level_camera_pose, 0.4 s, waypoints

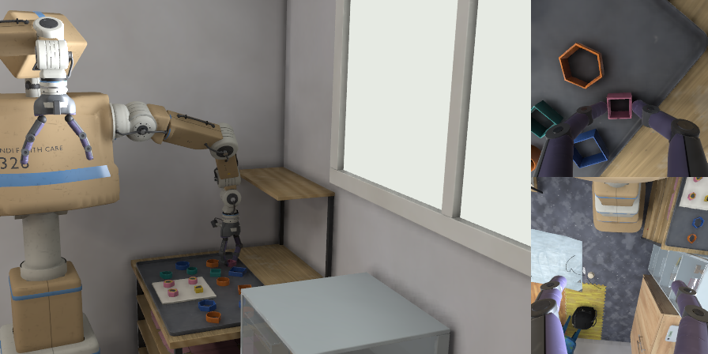R -487 268 1426, 0 100 0, 90 0 43, 126, tips 0 -74 146, 0 74 147. L -114 758 2072, 0 100 0, 57 0 82, 29, tips 0 24 146, 0 -22 146. Base. Camera 781, 0 21 98, 100 -1 0
R378567607500600500590500543126t500500500i500500500 L472690768500600500557500582029t500500500i500500500 B500500500

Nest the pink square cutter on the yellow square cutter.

L471686768500600500557500582012t500495499i500508498
